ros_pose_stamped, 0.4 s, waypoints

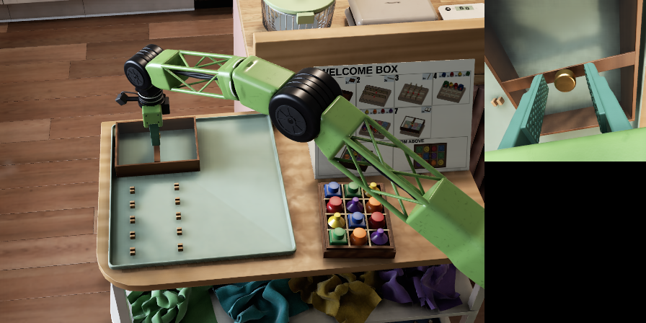R 1151 -39 62, 0 0 -100, 63 -78 0, 45. Base. Camera 191 1015 1436, 37 -58 -72, -84 -54 0
pose: {position: {x: 1.1507, y: -0.0394, z: 0.0619}, orientation: {x: 0.942, y: 0.335, z: 0.002, w: 0.000}}
gripper: {position: 0.0446}
base: {forward: 0.0000, left: 0.0000, turn_left: 0.000}

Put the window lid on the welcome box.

pose: {position: {x: 1.1508, y: -0.0390, z: 0.0551}, orientation: {x: 0.942, y: 0.335, z: 0.000, w: -0.001}}
base: {forward: -0.0001, left: -0.0001, turn_left: 0.000}
